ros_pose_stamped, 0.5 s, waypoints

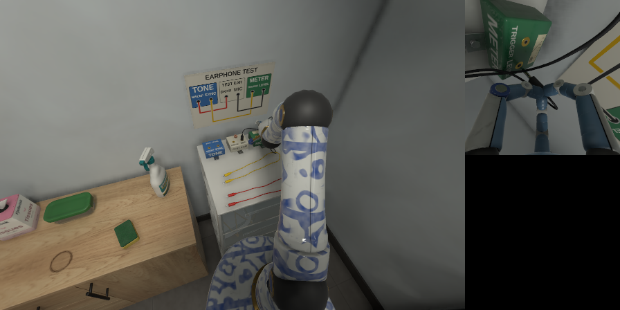R 712 -139 97, 85 -23 -47, 48 2 88, 1, tips 0 -7 129, 8 4 134, -8 4 134. Base. Head -9 48. Camera 16 139 693, 66 -10 -74, -16 -99 0
pose: {position: {x: 0.7120, y: -0.1388, z: 0.0971}, orientation: {x: 0.642, y: 0.567, z: 0.282, w: 0.432}}
gripper: {position: 0.0005}
thumb: {thumb_x: 0.0000, thumb_y: -0.0068, thumb_z: 0.1293}
index: {index_x: 0.0078, index_y: 0.0040, index_z: 0.1337}
middle: {middle_x: -0.0084, middle_y: 0.0037, middle_z: 0.1337}
base: {forward: 0.0000, left: 0.0000, turn_left: 0.000}
head: {pan: -0.156, tilt: 0.840}

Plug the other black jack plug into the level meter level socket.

pose: {position: {x: 0.7110, y: -0.1376, z: 0.0859}, orientation: {x: 0.644, y: 0.568, z: 0.280, w: 0.429}}
gripper: {position: 0.0000}
thumb: {thumb_x: 0.0000, thumb_y: -0.0039, thumb_z: 0.1275}
index: {index_x: -0.0060, index_y: -0.0033, index_z: 0.1231}
middle: {middle_x: 0.0055, middle_y: -0.0027, middle_z: 0.1233}
head: {pan: -0.159, tilt: 0.839}
